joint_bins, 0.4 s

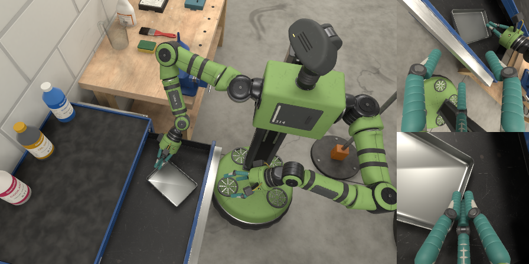R joints 57 112 -114 133 -20 -43 -118, 304 -497 875, 67 -33 -66, 25 -74 62, 7. L joints 81 18 -83 115 -108 50 88, 375 -171 1041, 7 -75 -66, -24 -66 72, 74. Torso joints 746. Camera 753 -216 2014, -50 -11 -86, -23 97 1

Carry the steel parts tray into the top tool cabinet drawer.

128 124 126 129 127 119 125 1 119 203 141 172 165 112 89 199 129
